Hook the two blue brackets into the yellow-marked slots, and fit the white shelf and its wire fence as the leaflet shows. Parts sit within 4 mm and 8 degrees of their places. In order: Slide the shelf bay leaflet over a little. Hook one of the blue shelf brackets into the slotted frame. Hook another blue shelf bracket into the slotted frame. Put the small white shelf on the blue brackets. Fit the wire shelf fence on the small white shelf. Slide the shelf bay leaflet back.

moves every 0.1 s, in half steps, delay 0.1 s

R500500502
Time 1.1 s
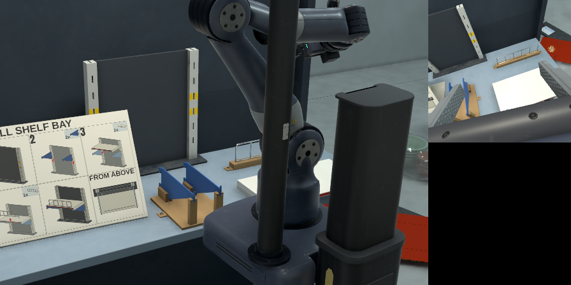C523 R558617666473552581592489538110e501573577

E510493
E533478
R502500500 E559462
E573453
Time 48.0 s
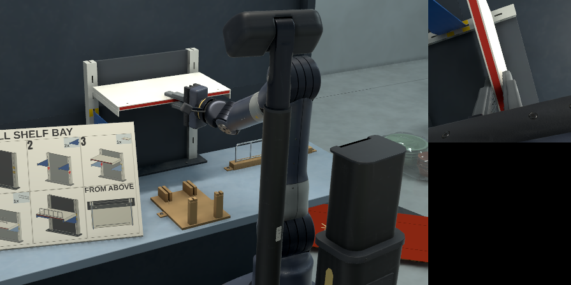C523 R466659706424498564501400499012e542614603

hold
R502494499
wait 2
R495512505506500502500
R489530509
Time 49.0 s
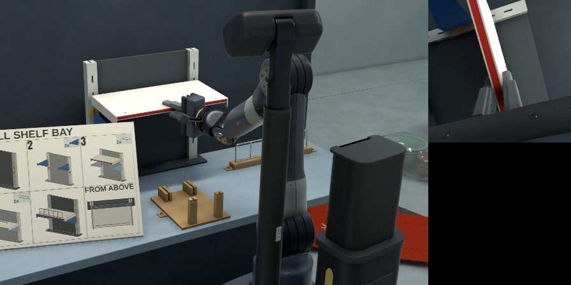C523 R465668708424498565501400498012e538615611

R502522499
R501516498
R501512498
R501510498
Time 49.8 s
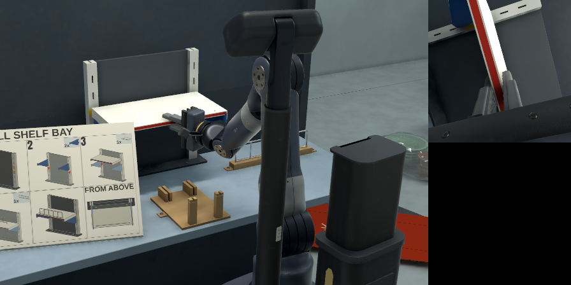C523 R465677708423497564501400498012e535616618

hold
hold
R502496501
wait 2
R502500501500500500518
hold
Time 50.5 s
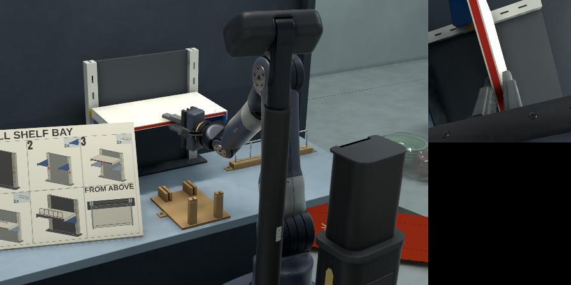C523 R465677708423498564501400498012e535616618

hold
hold
R502498499
R516500486
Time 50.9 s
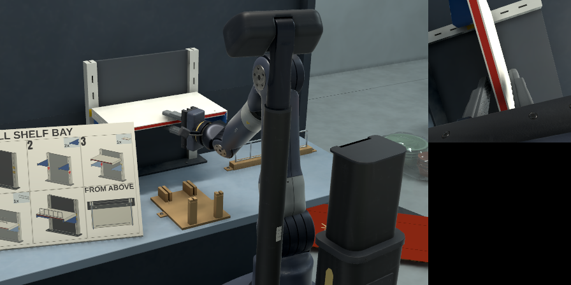C523 R465677708423498564501400498030e535616618

R536502469502500501504
R560504463502498494500
R580506466503498488500
R587510487505496481500
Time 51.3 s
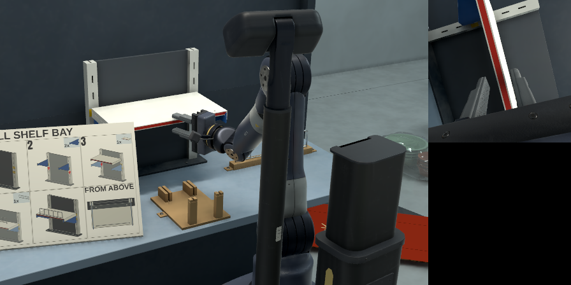C523 R474677702423499563498400497034e539615612

R579512514506492471500
R576514534507492467500
R577514538508492465500
R575516536507492467500
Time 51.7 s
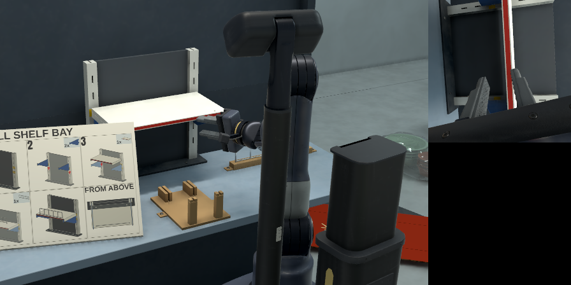C523 R492680705421513560478403490034e543614608

R577514536510492465500
R577516536510492465500
R577516538508492465503
R572516539507492467500
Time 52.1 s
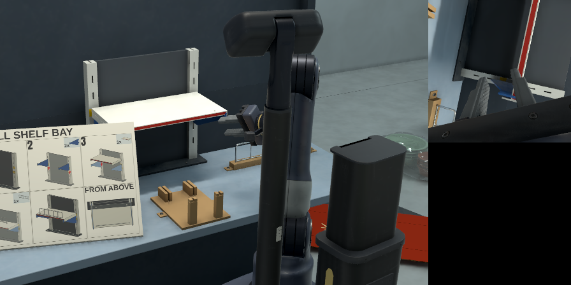C523 R509684713422529556454413482034e545615612

R570518540507492467500
R567522544508492465500
R562524546510492465507
R556526551510492465500
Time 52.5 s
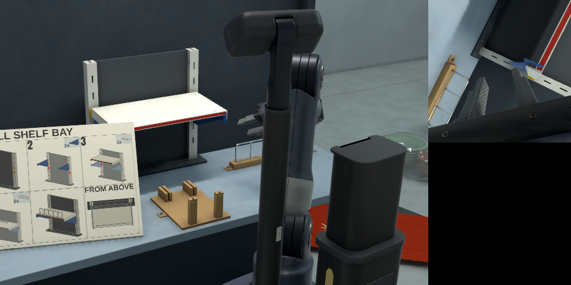C523 R525689723429547553433431472044e549617622

R555528555508492465506
R548532557507492467500
R546534559509492467508
R542536564510492465500
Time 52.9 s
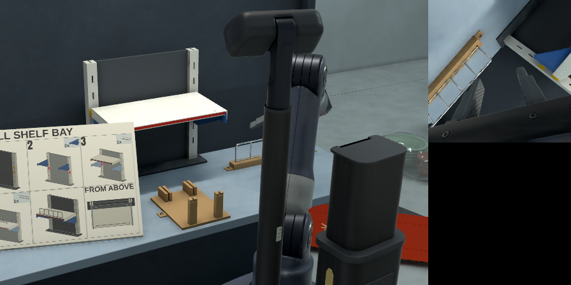C523 R535695734438559552422449464054e551619630

R539538567510492465508
R537538569510492465500
R537540569510492465508
R537538567510494465500
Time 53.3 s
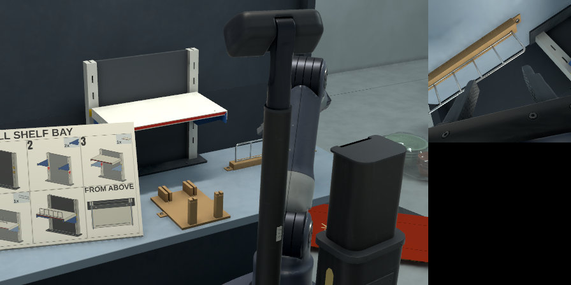C523 R544703749451569553414473456070e554624642

R536538564509494467504
R530530556508494471500
R523524544506496477500
R514512525504498487500
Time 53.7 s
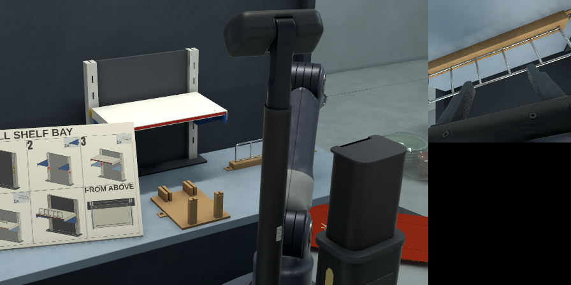C523 R551711762465576555413496451078e555631653

R506504508
hold
R501498498500500500500
hold
R499500498500500500497
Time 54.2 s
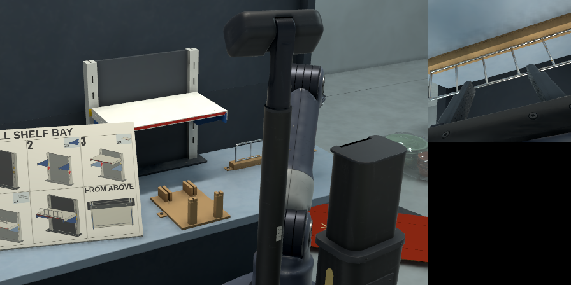C523 R552712764468576556413500450078e555633655

R495512505
R489526516500500500497
R485536525
R482540528500500500497
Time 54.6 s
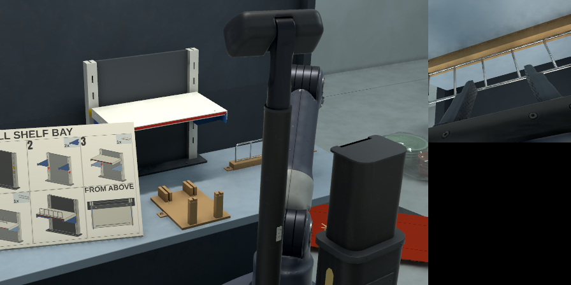C523 R551716767468577556413500450072e555636659

R482538526
R486532521501498498500
R492518512
hold
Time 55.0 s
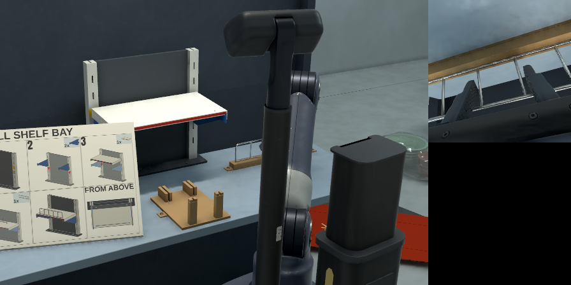C523 R548724772468577555414500449069e554640664

hold
R499496498500500500460
R499498498500500500460
R501498498500500500460
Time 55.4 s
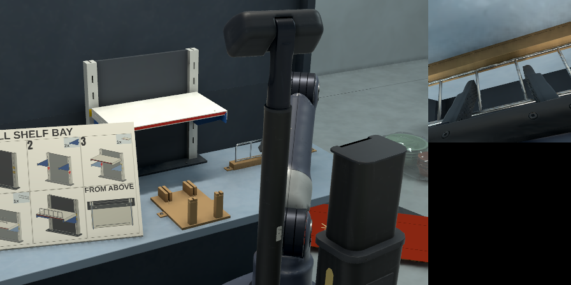C523 R547724772468577555414500449063e554641665

R501498498500500500490
R501498498500500500490
R501498498500500500490
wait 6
R499500498
hold
hold
R499476496
R497448495
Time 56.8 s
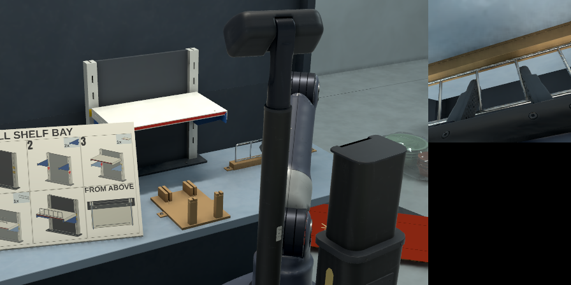C523 R547723772468577555414500449059e554640664

R496416493
R492402492
R491394489
R489394487
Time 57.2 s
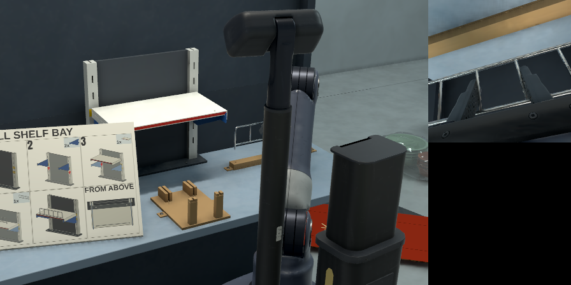C523 R546707771468577555414501449059e553636659

R489392487501502502500
R487396486
R487394486
R485392486
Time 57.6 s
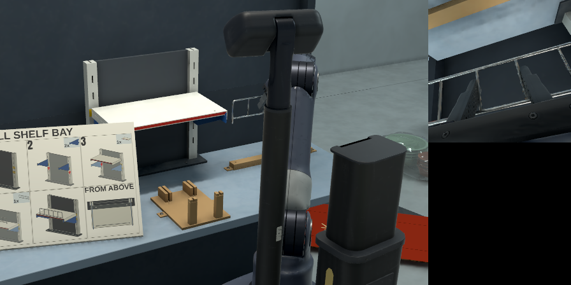C523 R543684768468576556413500450059e551630652

R479396479
R469404470
R452422457
R437442445
